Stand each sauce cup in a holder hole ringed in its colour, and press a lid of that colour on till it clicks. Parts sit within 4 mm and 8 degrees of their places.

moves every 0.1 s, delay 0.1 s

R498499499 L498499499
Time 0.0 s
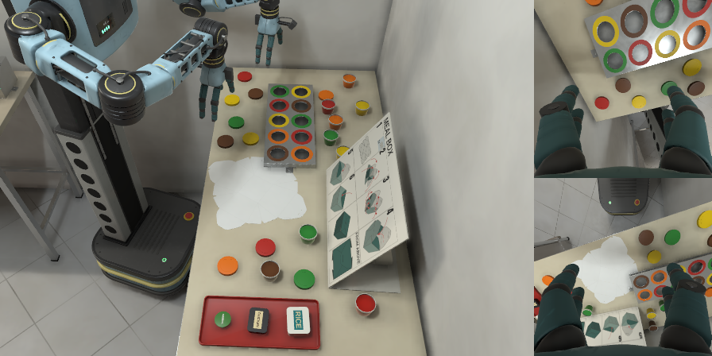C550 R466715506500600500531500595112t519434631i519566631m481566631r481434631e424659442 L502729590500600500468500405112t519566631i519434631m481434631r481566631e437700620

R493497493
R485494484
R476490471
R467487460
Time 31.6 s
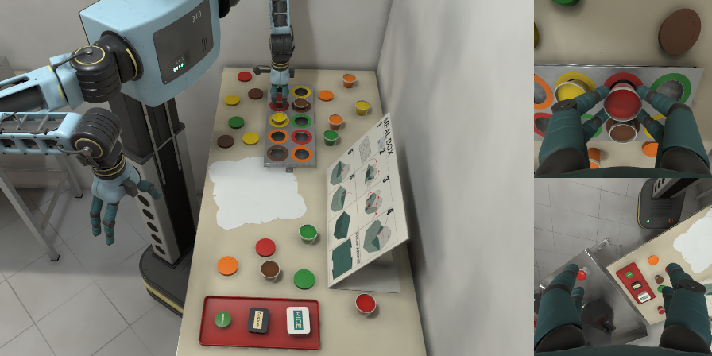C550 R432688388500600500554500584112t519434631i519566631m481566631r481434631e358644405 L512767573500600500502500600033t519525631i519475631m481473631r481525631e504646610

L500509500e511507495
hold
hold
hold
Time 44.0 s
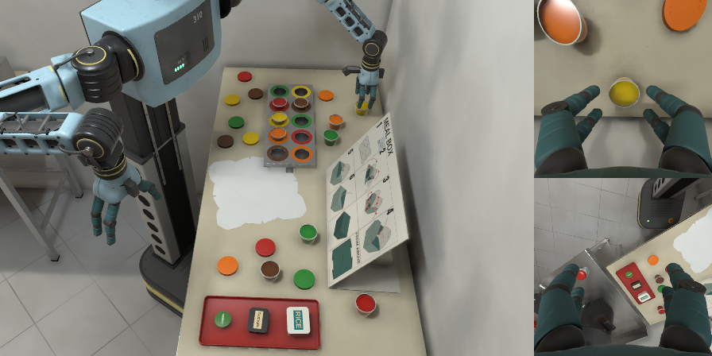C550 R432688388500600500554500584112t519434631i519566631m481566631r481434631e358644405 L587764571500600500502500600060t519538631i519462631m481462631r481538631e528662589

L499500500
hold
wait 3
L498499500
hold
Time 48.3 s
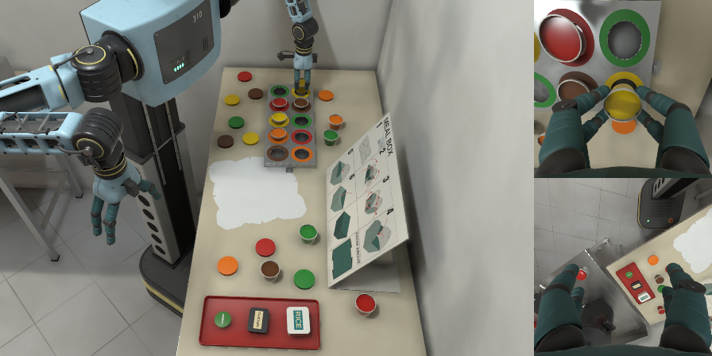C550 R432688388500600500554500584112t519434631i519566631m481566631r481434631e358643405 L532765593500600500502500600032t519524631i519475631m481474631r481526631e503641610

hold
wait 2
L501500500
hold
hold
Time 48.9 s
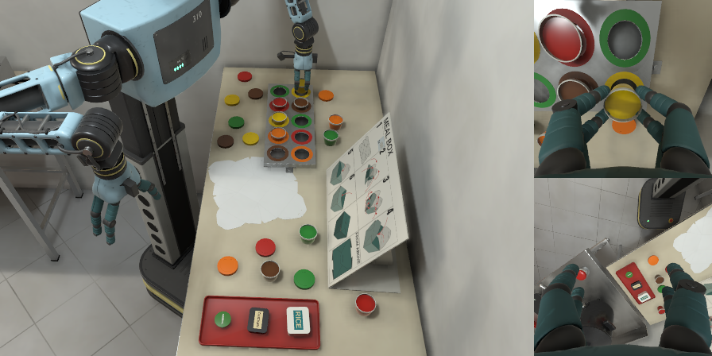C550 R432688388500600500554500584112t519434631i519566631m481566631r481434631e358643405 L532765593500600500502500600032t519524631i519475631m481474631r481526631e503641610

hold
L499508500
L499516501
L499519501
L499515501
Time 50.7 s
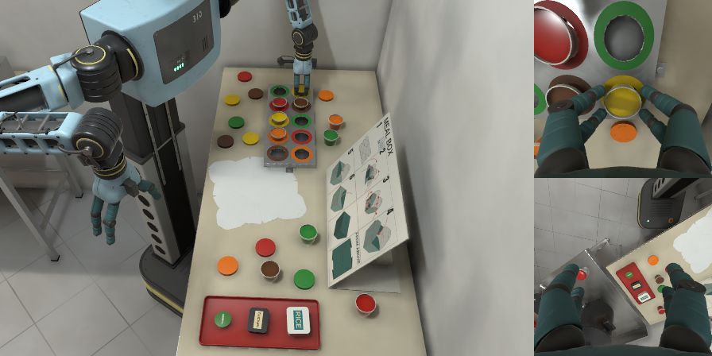C550 R432688388500600500554500584112t519434631i519566631m481566631r481434631e359643405 L532769593500600500502500600051t519534631i519467631m481466631r481534631e506645608

L524480498m500497500r500503500
L542485498
L553495498
L554505497
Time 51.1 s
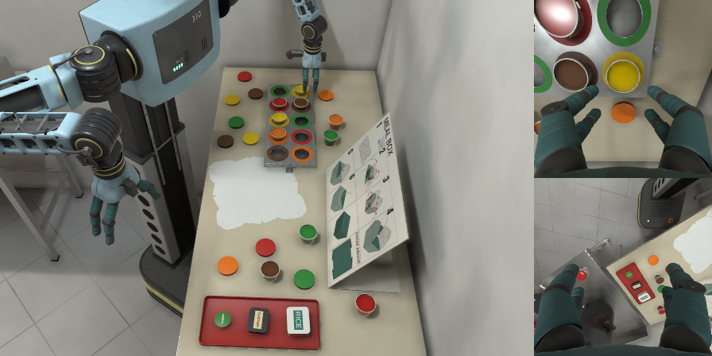C550 R432688388500600500554500584112t519434631i519566631m481566631r481434631e358643405 L542763593500600500502500600063t519540631i519460631m481460631r481540631e505642609

L541514498
L524519498
L509517500
L502511500
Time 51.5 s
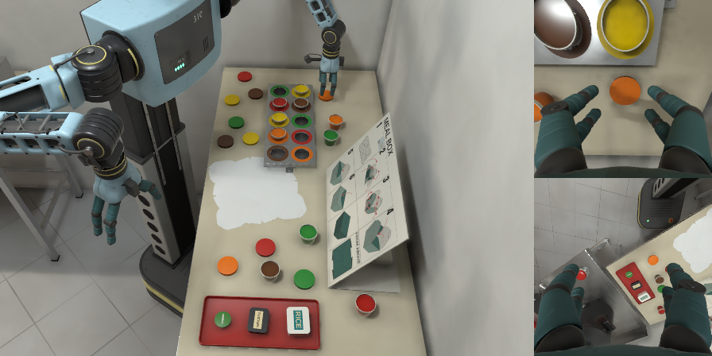C550 R433688388500600500554500584112t519434631i519566631m481566631r481434631e358643405 L556768592500600500502500600063t519540631i519460631m481460631r481540631e513650605

L499505500
hold
hold
hold
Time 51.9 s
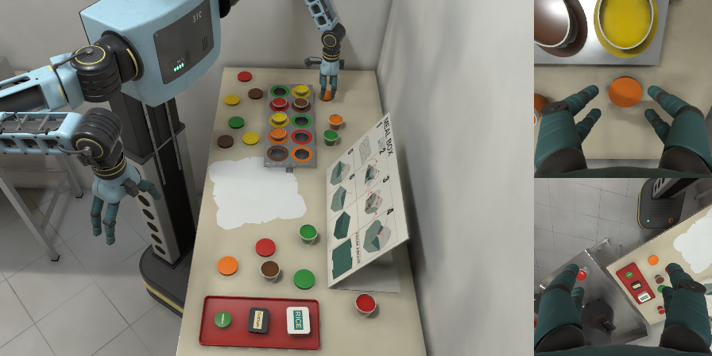C550 R432688388500600500554500584112t519434631i519566631m481566631r481434631e358643405 L556770592500600500502500600063t519540631i519460631m481460631r481540631e515652604

L499510501
L499520502
L499523502
L499517501
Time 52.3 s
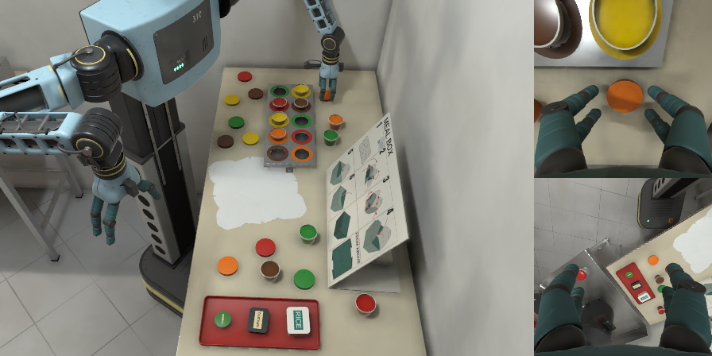C550 R432688388500600500554500584112t519434631i519566631m481566631r481434631e358643405 L556775592500600500502500600063t519540631i519460631m481460631r481540631e516654602

L499509500
hold
L499502500
hold
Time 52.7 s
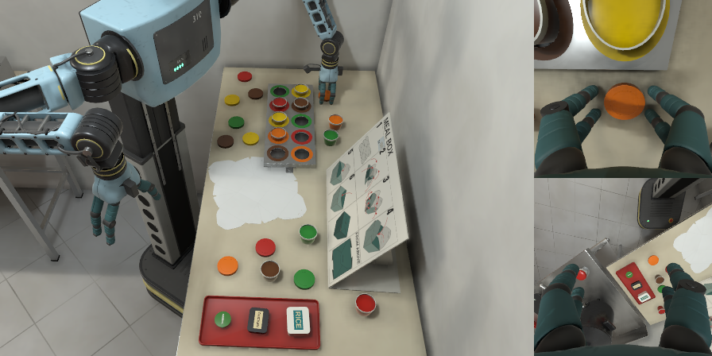C550 R432688388500600500554500584112t519434631i519566631m481566631r481434631e358643405 L556778592500600500502500600063t519540631i519460631m481460631r481540631e518657600

hold
L499501500t500495500i500505500m500505500r500495500
L499500500
Lt500495500
Lt500495500i500505500m500505500r500495500
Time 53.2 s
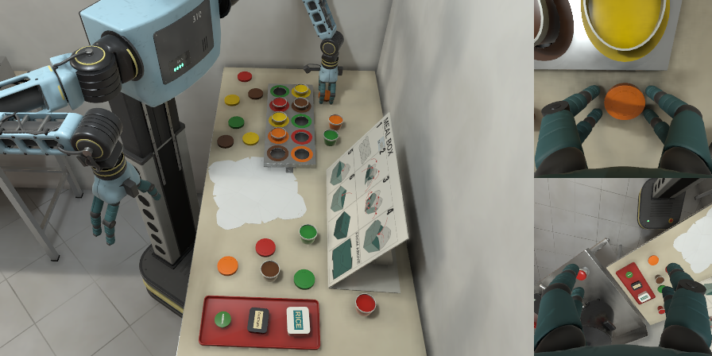C550 R432688388500600500554500584112t519434631i519566631m481566631r481434631e358643405 L556777592500600500502500600057t519536631i519463631m481463631r481537631e518657600

Lt500495500i500505500m500505500r500495500
Lt500495500i500505500m500505500r500495500
Lt500495500i500505500m500505500r500495500
Lt500495500i500505500m500505500r500495500
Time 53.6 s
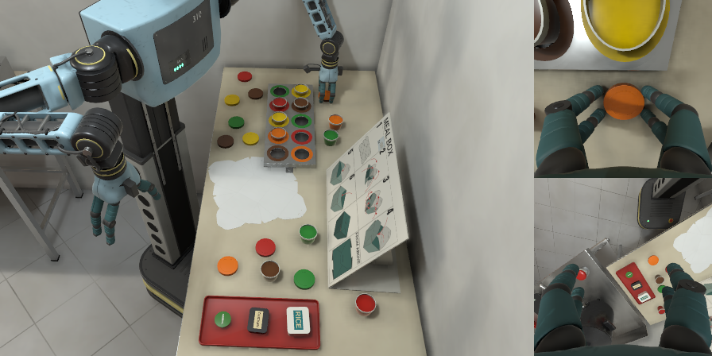C550 R432688388500600500554500584112t519434631i519566631m481566631r481434631e358643405 L556777592500600500502500600048t519531631i519467631m481467631r481533631e518656601

Lt500495500i500505500m500505500r500495500
Lt499500500i500505500m500501500r500495500
Lt500501500i500501500r500500499
L500499501t500497499i500505499m500506499r500495499
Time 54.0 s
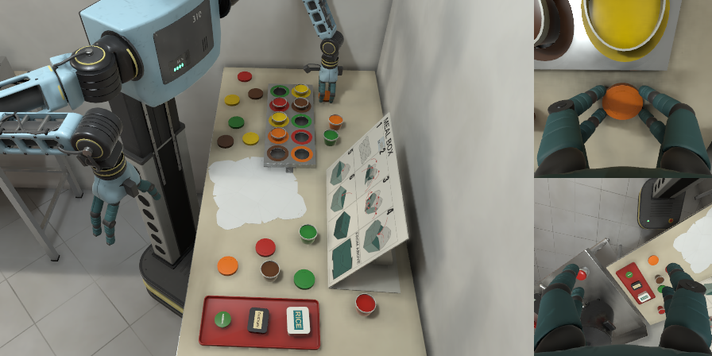C550 R432688388500600500554500584112t519434631i519566631m481566631r481434631e358643405 L556777592500600500502500600042t519528631i519470631m481468631r481531631e518656601

L500494501t500494499i500507499m500508499r500493499
L500486500i500506499
L497469497
L493457492i500506499
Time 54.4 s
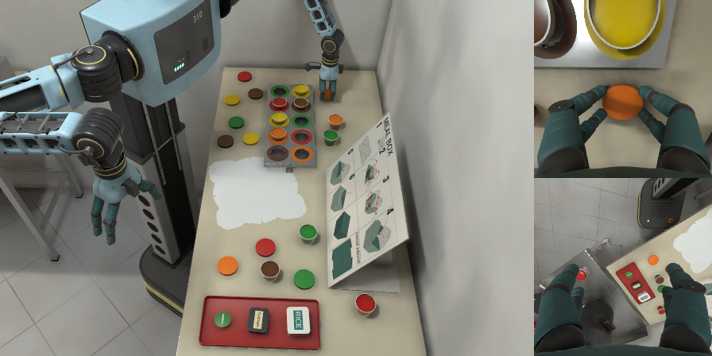C550 R433688388500600500554500584112t519434631i519566631m481566631r481434631e358644405 L556774592500600500502500600040t519527631i519471631m481469631r481530631e517655601

L484461479
L474475466
L467488456e491494507
L465495452
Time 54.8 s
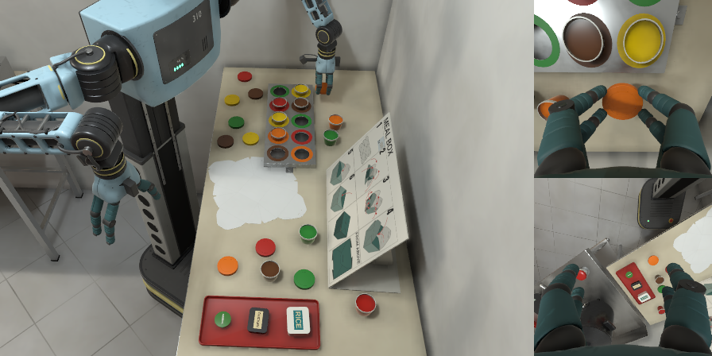C550 R432688388500600500554500584112t519434631i519566631m481566631r481434631e359643404 L550762584501600500502500600040t519527631i519471631m481469631r481530631e510647606

L465499451
L464500451
L463500451
L464499451
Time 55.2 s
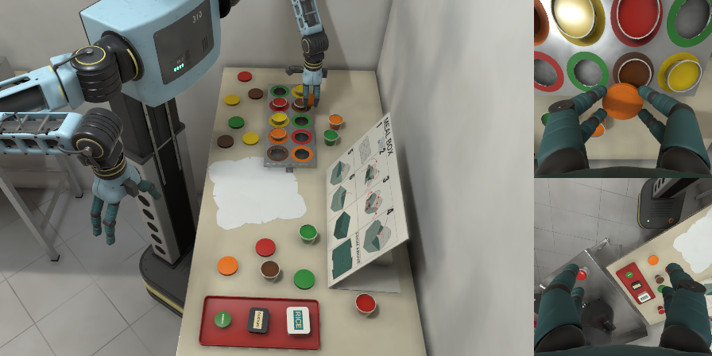C550 R432688388500600500554500584112t519434631i519566631m481566631r481434631e359644404 L537762566500600501502499600040t519527631i519471631m481469631r481530631e510647606

L464500451
L464500452
L464500452
L466500454
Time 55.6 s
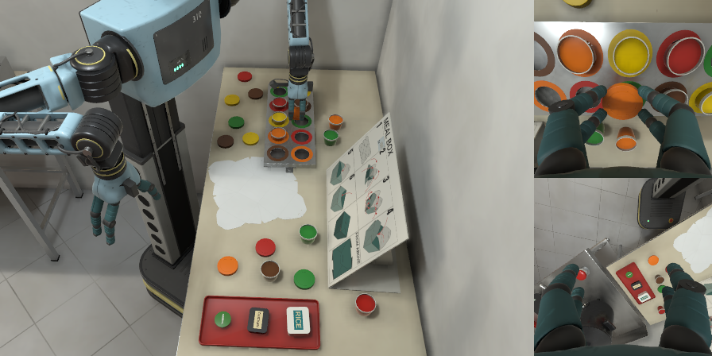C550 R432688388500600500554500584112t519434631i519566631m481566631r481434631e359644404 L524762548500600501502499600040t519527631i519471631m481469631r481530631e516653603

L471500461
L478501471
L486502482
L492503491
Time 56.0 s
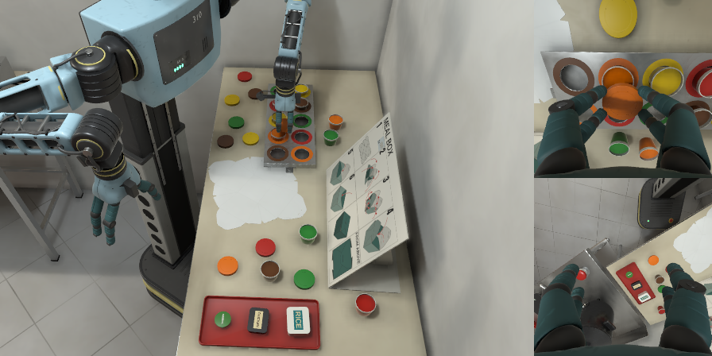C550 R432688388500600500554500584112t519434631i519566631m481566631r481434631e359644405 L515762534500600501502499600040t519527631i519471631m481469631r481530631e522661596

L496502497
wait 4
L499500501
hold
hold
L493506505e502499499
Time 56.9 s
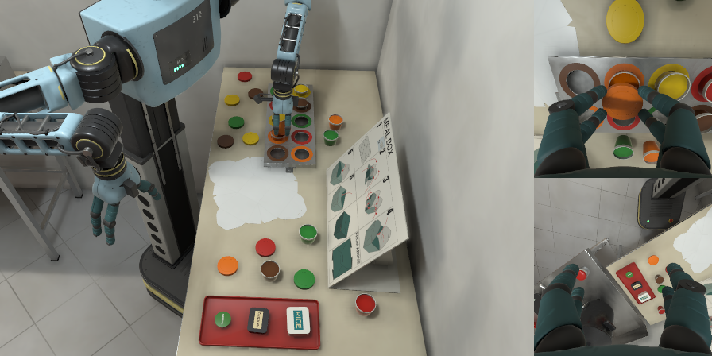C550 R432688388500600500554500584112t519434631i519566631m481566631r481434631e359644405 L514763533500600500502500600040t519527631i519471631m481469631r481530631e523663594

L488511509
L490512508
L494509504
hold
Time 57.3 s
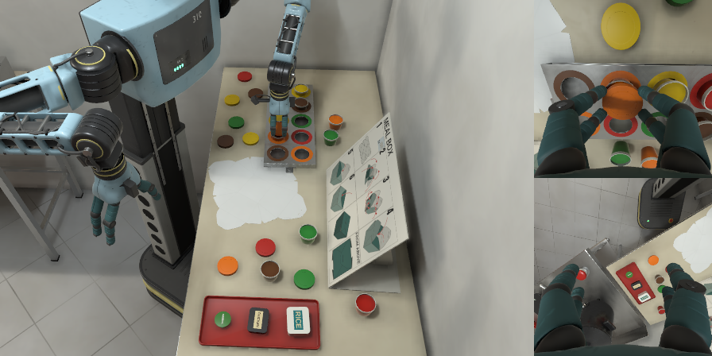C550 R432688388500600500554500584112t519434631i519566631m481566631r481434631e359643405 L511766535500600500502500600040t519527631i519471631m481469631r481530631e524664593

hold
L500500501
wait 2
L500501500t500498500i500504499m500506499r500495499
L501502500t500499500i500501500m500502500r500498500
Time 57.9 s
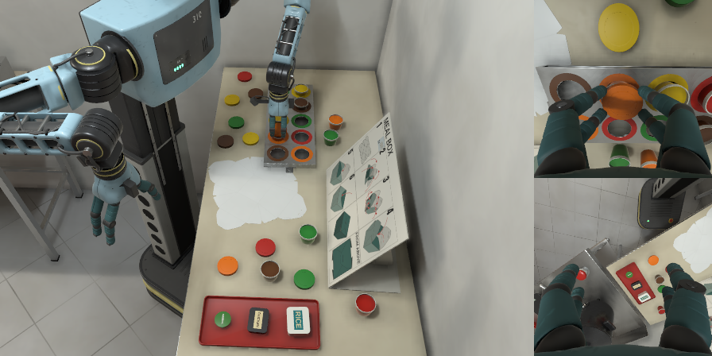C550 R432688388500600500554500584112t519434631i519566631m481566631r481434631e358643405 L510767535500600500502500600040t519527631i519471631m481469631r481530631e524665593

L501504501t500501500i500499500m500499500r500501500
L500506500t500503500i500497500m500497500r500503500
L499506496t500505500i500495500m500495500r500505500
L499504492t500513500i500489500m500489500r500511500
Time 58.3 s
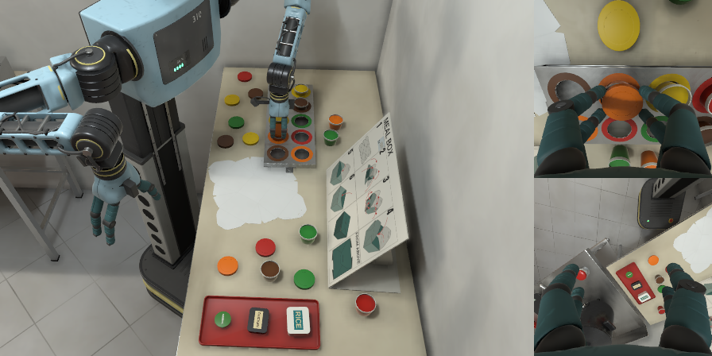C550 R432688388500600500554500584112t519434631i519566631m481566631r481434631e358643405 L511768535500600500502500600043t519529631i519470631m481467631r481532631e524665593

L499502489t500510500m500492500r500509500
L499500489i500494500m500496500r500505500
L499496495
L500492502
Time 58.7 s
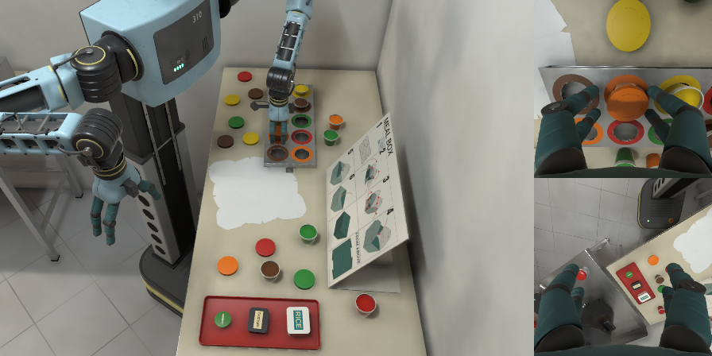C550 R432688388500600500554500584112t519434631i519566631m481566631r481434631e358643405 L511770532500600500502500600063t519540631i519460631m481459631r481540631e526668590

L500486504
L500480503499499500500
L501470499500492500500
L504462494500484500500
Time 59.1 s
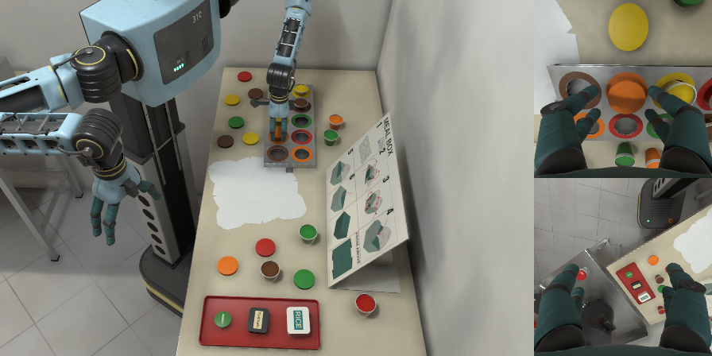C550 R432688388500600500554500584112t519434631i519566631m481566631r481434631e359643405 L511765532500600500502500600063t519540631i519460631m481459631r481540631e525665592

L511466481500479500500
L518477468500478500500
L523489459500477500500
L526496456500477500500
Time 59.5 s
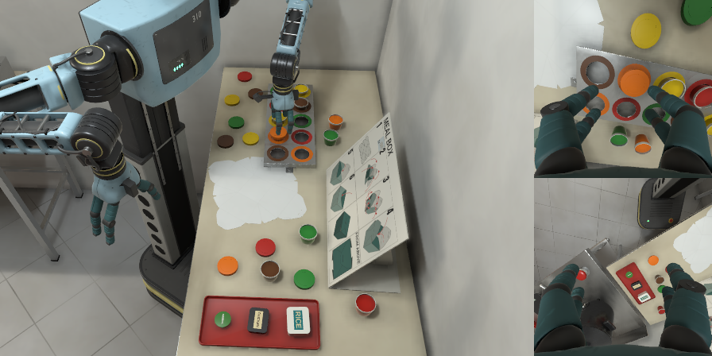C550 R432688388500600500554500584112t519434631i519566631m481566631r481434631e359643405 L514754526500600500480500598063t519540631i519460631m481460631r481540631e525662592

L527499455500477500500e521514463
L526500455500477500500
L525499455499477500500
L525499456499478499500
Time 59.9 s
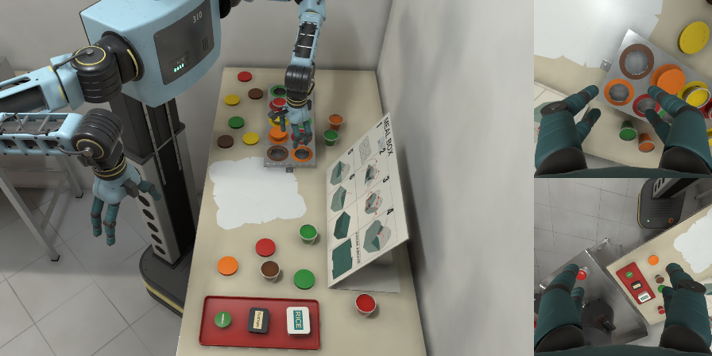C550 R432688388500600500554500584112t519434631i519566631m481566631r481434631e359644405 L524753510500600501452499588063t519540631i519460631m481460631r481540631e533668579

L525499456499478499500
L525499458499477499500
L520499466499477500500
L514499477499479500500
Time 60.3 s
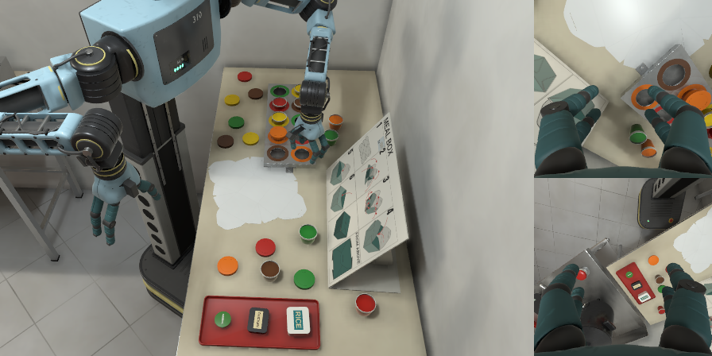C550 R432688388500600500554500584112t519434631i519566631m481566631r481434631e358644405 L534753493500600501429499571063t519540631i519460631m481460631r481540631e537673565

L507500488499486499500
hold
L500500501500498499500
hold
